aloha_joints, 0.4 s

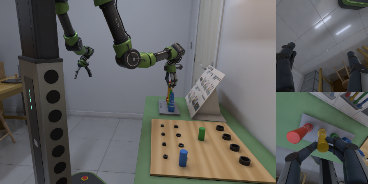R joints 11 17 85 37 -91 105, 590 -261 146, 2 -5 -100, -39 -92 4, 16, tips 0 -17 144, 12 17 146, -12 16 145. L joints 41 32 53 -28 -115 -46, 441 594 98, 0 0 -100, -100 0 0, 126, tips 0 75 145, 12 -74 147, -12 -74 147. Torso joints 765. Base. Camera -451 -983 433, 69 68 -26, 70 -71 2
[0.712, 0.562, 0.920, -0.480, -2.001, -0.799, 1.00, 0.000, 0.075, 0.145, 0.012, -0.074, 0.147, -0.012, -0.074, 0.147, 0.199, 0.290, 1.487, 0.638, -1.582, 1.830, 0.13, 0.000, -0.017, 0.144, 0.012, 0.017, 0.146, -0.012, 0.016, 0.145, 0.765, 0.000, 0.000, 0.000]

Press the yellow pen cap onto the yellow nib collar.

[0.714, 0.559, 0.928, -0.481, -2.004, -0.802, 1.00, 0.000, 0.075, 0.145, 0.012, -0.074, 0.147, -0.012, -0.074, 0.147, 0.200, 0.287, 1.512, 0.639, -1.605, 1.844, 0.01, 0.000, 0.003, 0.135, 0.012, -0.003, 0.138, -0.012, 0.000, 0.139, 0.765, 0.000, 0.000, 0.000]
